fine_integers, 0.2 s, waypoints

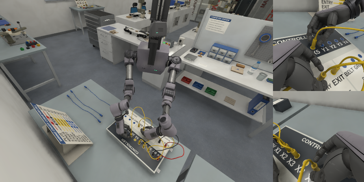R 699 -47 81, -8 68 -73, 97 -10 -20, 9, tips 15 29 125, 22 63 125, 5 44 74, -11 40 66, -27 38 59. L 630 49 81, -60 -40 -69, -68 70 19, 10, tips 15 -29 124, 22 -64 125, 5 -44 74, -11 -40 66, -27 -38 59. Base. Camera 1130 33 936, -72 -10 -68, -20 98 6
69870,-4728,8116,-18893,-15726,-5318,934,1484,2910,12455,2191,6336,12521,500,4354,7381,-1131,4008,6555,-2709,3781,5907,63027,4860,8086,9648,-21346,1605,994,1526,-2870,12409,2193,-6360,12529,500,-4369,7390,-1133,-4026,6565,-2704,-3757,5938,0,0,0

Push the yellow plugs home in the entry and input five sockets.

69829,-4725,8169,-18895,-15731,-5321,923,1465,2915,12410,2178,6346,12521,500,4315,7453,-1138,4011,6577,-2736,3775,5929,63028,4848,8112,9634,-21334,1610,925,1525,-2898,12410,2183,-6354,12530,500,-4332,7373,-1154,-4023,6576,-2663,-3765,5946,-1,-3,0
